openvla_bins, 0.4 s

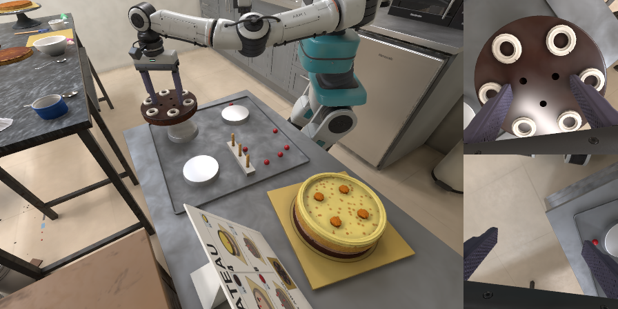R 57 -484 933, 5 70 71, -8 71 -70, 128. L -229 -195 782, 4 70 71, -99 -5 11, 87. Base. Camera 545, -5 -70 -71

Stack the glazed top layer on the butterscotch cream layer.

128 128 128 128 128 128 255 133 130 124 128 128 128 180 128 128 128
